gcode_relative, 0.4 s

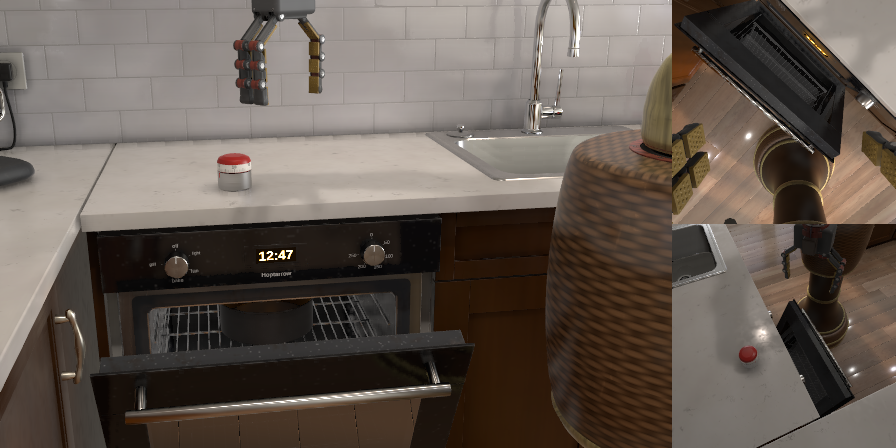R 620 42 1111, 0 0 -100, 0 -100 0, 132. Camera -116 948 1274, 55 -78 -29, -82 -58 0

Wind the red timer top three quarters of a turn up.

G91 G1 X18.1 Y-10.8 Z-5.4 A-0.1 B0.1 C8.5 S92.0
